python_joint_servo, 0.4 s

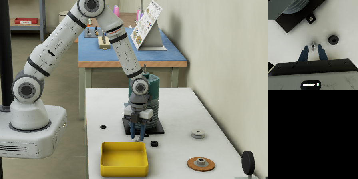R joints -10 32 123 0 25 -60, 485 76 753, 0 0 -100, 94 -34 0, 30. Torso joints 407. Base. Camera 558 -1609 1531, -5 95 -32, 100 7 3
arm.servo_j([-0.176, 0.555, 2.155, 0.007, 0.432, -1.051])
arm.gripper.move(0.030)
torso.move(0.407)
base.move(0.000, 0.000, 0.000)

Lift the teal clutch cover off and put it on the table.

arm.servo_j([-0.178, 0.348, 2.121, 0.005, 0.671, -1.000])
arm.gripper.move(0.059)
